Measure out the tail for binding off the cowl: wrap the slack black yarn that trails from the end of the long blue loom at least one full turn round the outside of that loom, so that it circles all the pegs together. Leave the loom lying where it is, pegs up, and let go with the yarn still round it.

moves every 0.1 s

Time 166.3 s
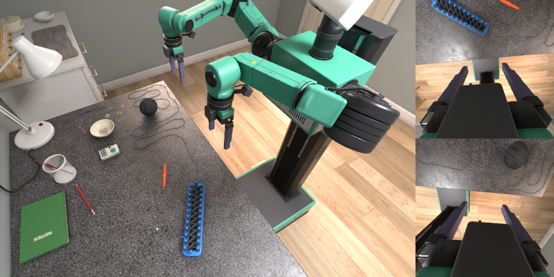C551 R469647454500600500451500587080e530590497 L509641363500600500451500587080e568575318

R502499500500500500460 L501499500
R502502498500499500460
R502507496500496500460
R502515493500492500460 L502500499
R502524489500489500477
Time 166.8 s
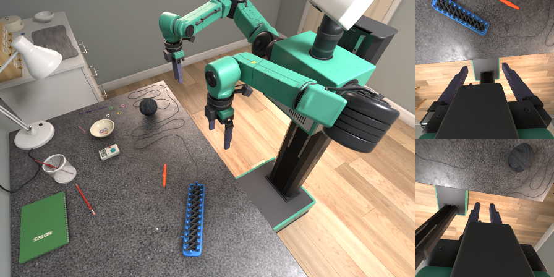C551 R469653452501600500444500583017e529591497 L509641363500600500451500587080e568575318

R502530487500486501500
R503532486500484501500
R503533487500484501500
R503533488500484500500
R502534490500484500500
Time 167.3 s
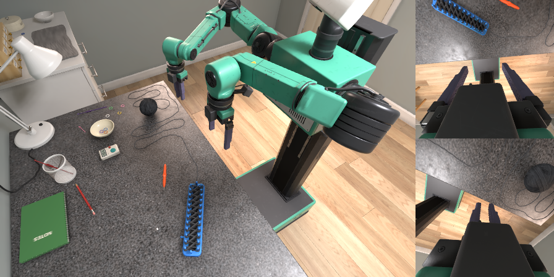C551 R470671445501600500422501562017e524598496 L509641363500600500451500587080e568575318

R502535492500485501500
R502535494500485501500
R502534495500484501500
R501532496500485501500
R501529497500487501500
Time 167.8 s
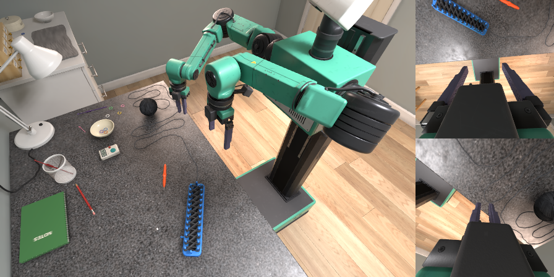C551 R470689442501600501408500539017e520609494 L509641363500600500451500587080e568575318

R501522498500490501500
R502514499499494501500
R502506500500497500500
R501501500500499500500
hold
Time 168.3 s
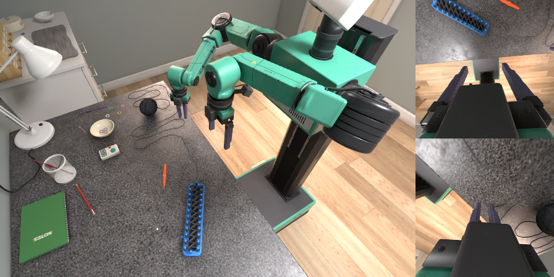C551 R470697442500600500404500529017e519614493 L509641363500600500451500587080e568575318

hold
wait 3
R502498500
hold
hold
R502500499
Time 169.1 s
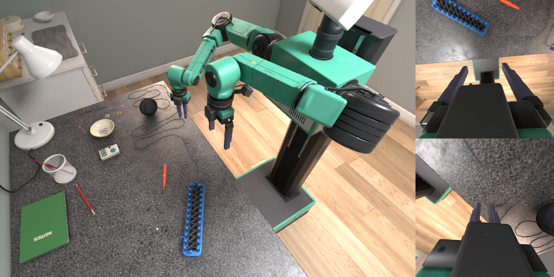C551 R470696442500600500404500529017e519613493 L509641363500600500451500587080e568575318

R501505499
R500512498
R500516498
R500518498
R500516498
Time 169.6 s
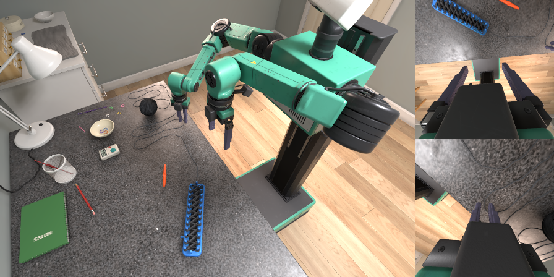C551 R470705441501600500404501529017e519619492 L509641363500600500451500587080e568575318

R501512500
R502507500
R502504500
hold
hold
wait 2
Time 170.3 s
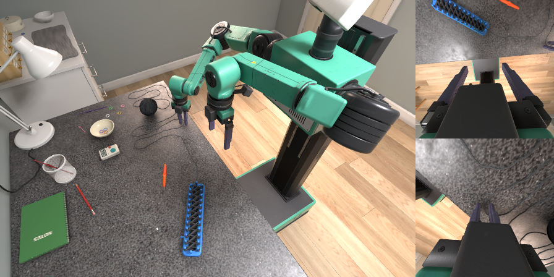C551 R470708441500600500404500529017e519622491 L509641363500600500451500587080e568575318

R501498499500500501483
hold
R501498500500500500500
hold
L501499500500500501466
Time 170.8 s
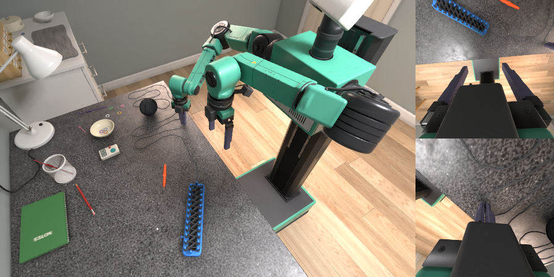C551 R470707441500600500404500529002e519621491 L509641363500600500451500587080e568575318

R501494500 L499500502500502502500
R501487500500499502500 L498501505500503503500
R500475500499499503500 L496502509500506505500
R500464499499499504500 L493502512500509508500
R499455498499498505500 L491503514501510509500
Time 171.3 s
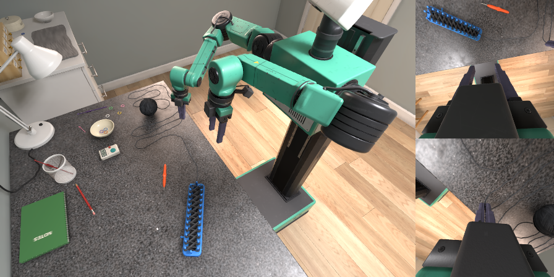C551 R469695441494600499404495527002e520612494 L506642368490600500461496592046e567575318

R497450496498497506500 L490503515501510510500
R495449493498497506500 L490503515501511510500
R494450489498498506500 L490504515500511510500
R492450487498498506500 L490504515500510511500
R491450487498498506500 L490504515501510510500e499500501
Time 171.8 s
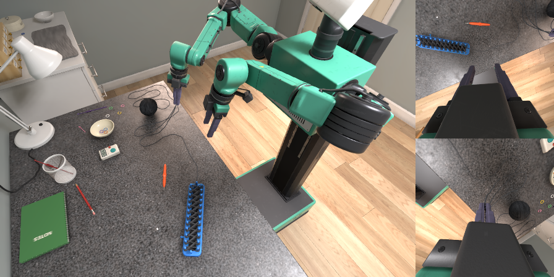C551 R465667436482598495404484523002e524598495 L499645377472596505482490598046e566576319

R492450487499498506500 L490505515501511510500
R494450486499498506500 L490505515501511510500
R494450486498497506500 L491505515501511510500
R495449487498497506500 L491504515501511510500
R499449488498498506500e473545480 L490504515500510510500
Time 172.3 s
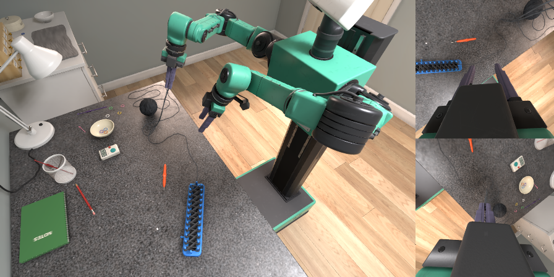C551 R461639428471595490406473519002e519608493 L493647385457590513505488599046e564578319

R501450489499499506500e474524477 L490505515500510510500
R503450489499498507500e476504476 L491505515501511511500
R505449488499498507500e480492480 L491505514501511510500
R506452487499498506500e486480485 L491505512501510509500e496505500
R506454487498498506500e492471491 L491505512501509509500e494511499
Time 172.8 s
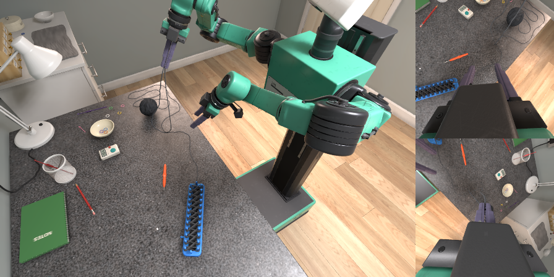C551 R463612422460591487409462517002e507609482 L487651393446581523526490596046e561581320

R506454487498498506500e497468493 L491505512501509510500e493515498
R507453487498497506500e498466491 L490506512500510510500
R508451485498497507500e500466490 L490506512500511510500
R508449484497498507500e502465488 L489506511501511510500
R509451484497498507500e503467487 L490506510501510509500
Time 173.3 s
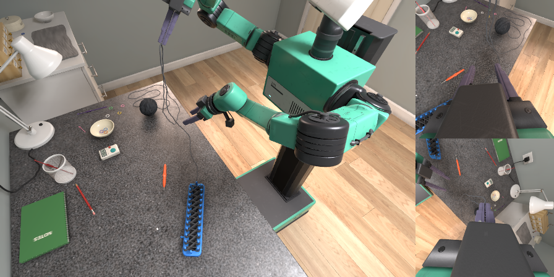C551 R466586415451585482413453515001e506590477 L481655400438570535546496589046e557589320

R509455485498498507500e504470487 L492506509501508508500
R508462487499498506500e505475488 L494504507501506507500
R506469489499498505500e506480490 L496502504500504505500
R505478492498499504500e505486494 L498501502500503503500
R504486495e504491497
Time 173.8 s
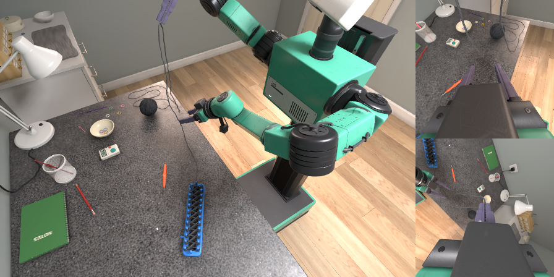C551 R469569409444580479417446514001e509577471 L478657403436564541554500584046e555596319

R503492498e502495498
Re501498499
hold
hold
hold
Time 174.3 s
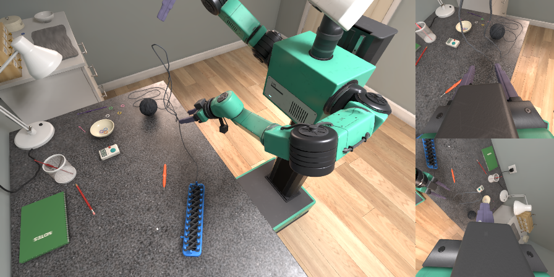C551 R469568409444580478417446514000e510576470 L478657403435564541554500584046e555597319

hold
hold
hold
hold
hold
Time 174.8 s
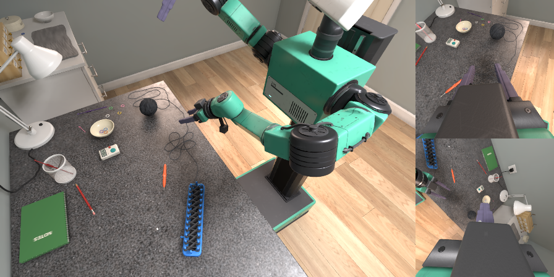C551 R469568409444580478417446514000e510576470 L478657403435564541554500584046e555597319

hold
hold
hold
R501506499501499499517e501501503 L503498494
R499515499502497498500e503503508 L506497487
R497528498503495497500e504507513 L509496477
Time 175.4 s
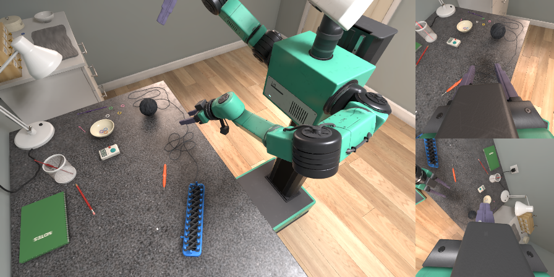C551 R468572409446581479416447511012e511576472 L479656400435564541554500584046e557596317

R496540497504493495500e500513513 L511495468
R495547496505492494500e496518511 L512495463
R494549496505492494500e496519509 L512495462
R494549497505492494500e496518507 L512495465
R495549498506491494500e496517506 L511495470
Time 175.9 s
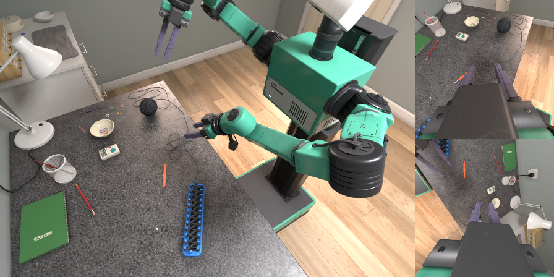C551 R465598407458588479410456494017e510586478 L485654381435564541554500584046e572592305

R496549499506491494500e496515504 L507497479
R496549499505492493500e496514502 L504498488
R495549498505492493500 L503499495
R495549498505492494500
R497549499505492494500
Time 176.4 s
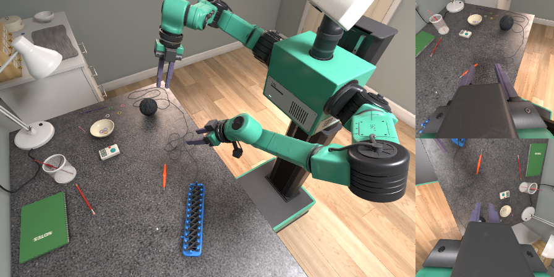C551 R461626406473595484408469475017e507594479 L487653375435564541554500584046e577590303

R498549499505492494500 L501499500
R499549499505492495500
R499549499505491495500
R500549499505491494500
R500549499505492494500
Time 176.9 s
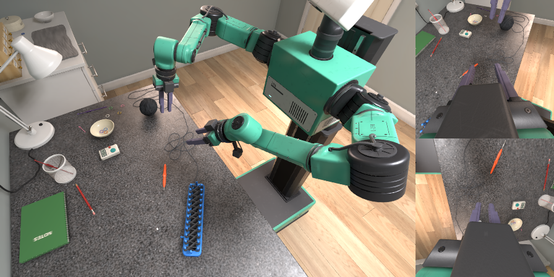C551 R460654405487599490411484458017e504600477 L487653375435564541554500584046e577590303

R500549500505492495500e490507485
R500548500505492495500e491505485
R501543500504493495500e491507484
R501536500504494496500e492509485
R501525500503495498500
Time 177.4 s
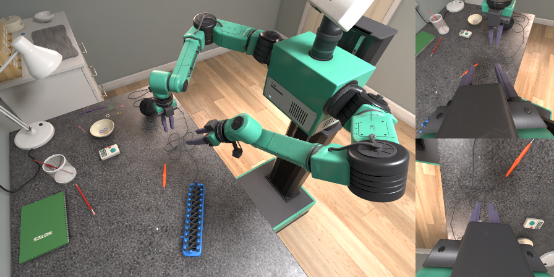C551 R460679405499600499417498445017e499604469 L487653375435564541554500584046e577590303

R501514500501497499500
R502505500
R502501500500500500500
R501499500
hold
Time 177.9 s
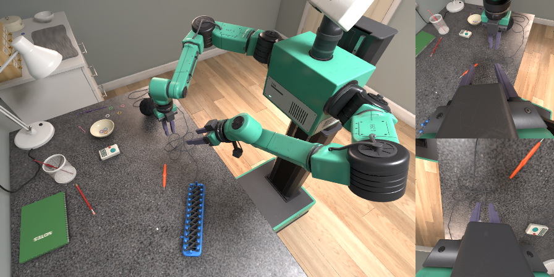C551 R460684405500600500418500442017e498605467 L487653375435564541554500584046e577590303

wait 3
L502499500
hold
hold
R499506501
R498514502
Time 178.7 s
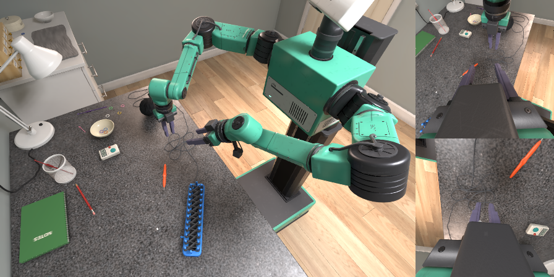C551 R459686406500600500418500442017e498606467 L487653375435564541554500584046e577590303

R497525504500499500500
R497533505
R498534504500499501500
R499530502500498501500
R500524501
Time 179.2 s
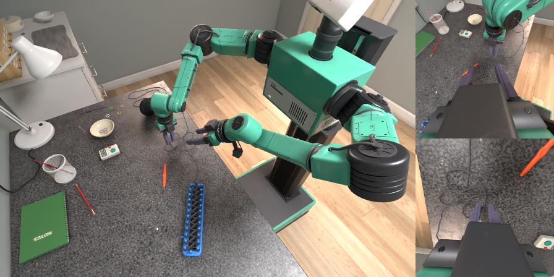C551 R458701407500600500420500441017e497612464 L487653375435564541554500584046e577590303

R501519501
R501512500
R501507500
hold
hold
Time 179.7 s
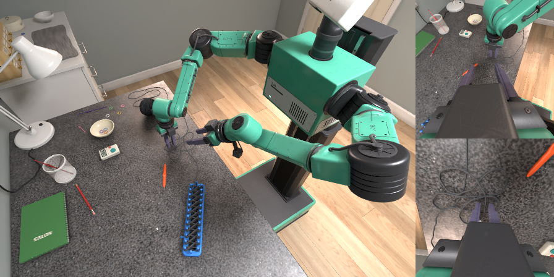C551 R458708408500600500420500440017e497615462 L487653375435564541554500584046e577590303

hold
R501499500500500500483
hold
hold
hold
R501496500
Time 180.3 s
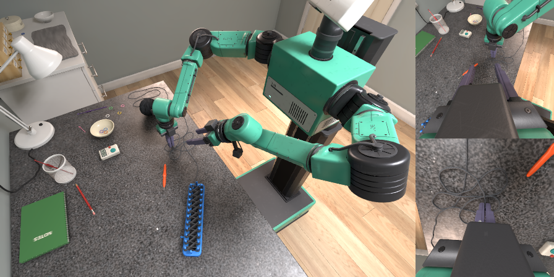C551 R458708408500600500420500440001e497615462 L487653375435564541554500584046e577590303

R501490500499501501500e500494502 L502499502
R501481500498502502500e501490506 L502499505
R501469499498503503500 L502498508
R500459499497505504500 L502498510
R500452500496506504500 L503499512
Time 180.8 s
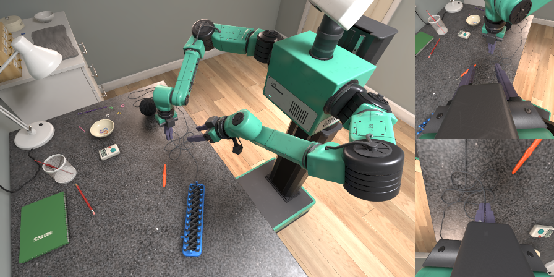C551 R457692407494600496416492446001e499609468 L487653379436564541554500584046e575591303

R502449500496506504500 L502499512
R503448500496506505500 L501499511
R504447500496506505500 L501499511
R505447500497506504500 L501499511
R505448500497506504500 L501499511
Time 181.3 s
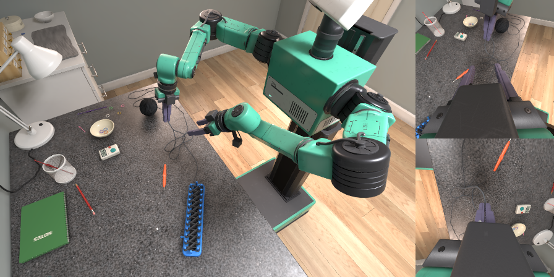C551 R458663407483598489412480457001e505604479 L487653385435564541554500584046e571592306

R505448500496506505500e507487507 L500499510
R505447500496506505500 L499499511
R506447501496506505500 L499499511
R506447501496506504500 L498499510
R506447500496506504500 L497499510
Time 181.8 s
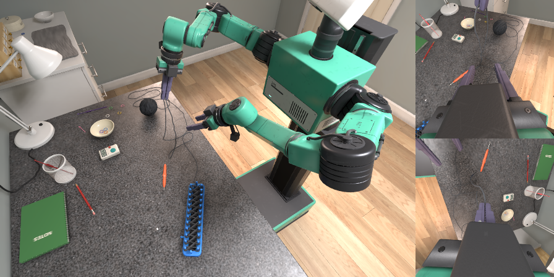C551 R461634408471594483411467469001e509599483 L486653391435564541554500584046e567593309

R505447500496507505500 L496500510
R506447500496507505500 L496501509
R506447500496506505500 L496501508
R506447500496506505500e501481493 L496502509
R507447500496506505500 L496503509
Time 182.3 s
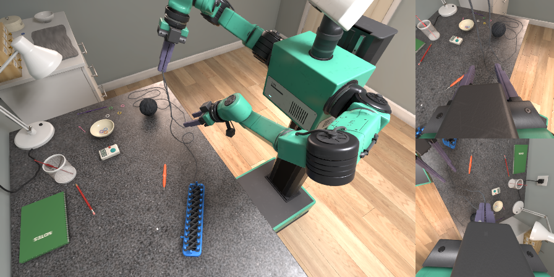C551 R463605408460590480411457484001e509591480 L482654397436564541554500584046e562594313

R507447501496506505500 L497503508
R507447501496506506500 L497504508e493502506
R508447500496506506500 L496505508
R508450501497506505500 L496505507
R507454501497506505500e507476488 L496505507
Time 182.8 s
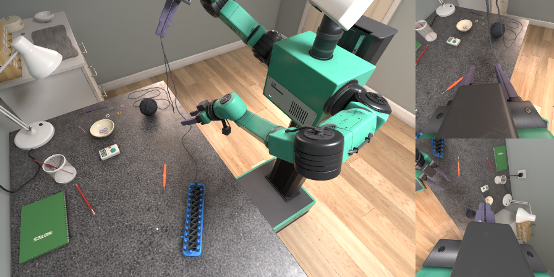C551 R467577409450584479415448497001e510580474 L480657401436564541554500584046e557596317

R506459500497505505500e511477491 L496505506
R506467501497504504500e508483492 L497504505
R505476501498503503500e504489493 L498503505
R503484500 L499502503
R502492499499501501500 L500501501
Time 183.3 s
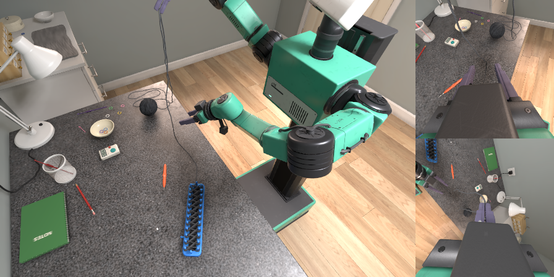C551 R468563409444580479417444504001e514571470 L478659404435564541554500584046e555599319

R501497499
R501499500500500501500
R502499500
hold
hold
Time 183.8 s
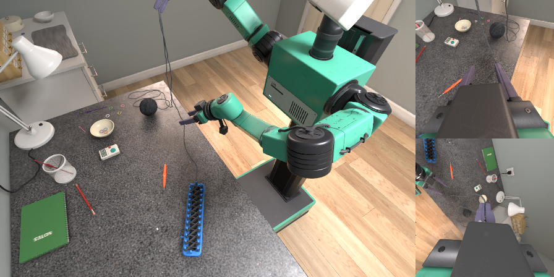C551 R468563409443580479418443504001e514571470 L478659404435564541554500584046e555599319

hold
hold
hold
hold
hold
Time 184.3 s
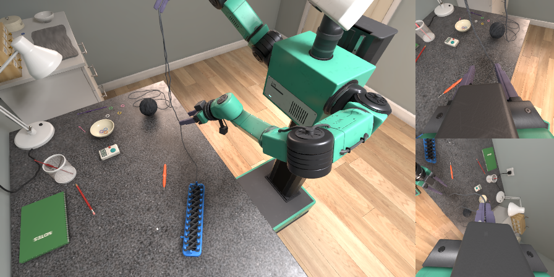C551 R468563409443580479418443504001e514571470 L478659404435564541554500584046e555599319

hold
hold
hold
hold
hold
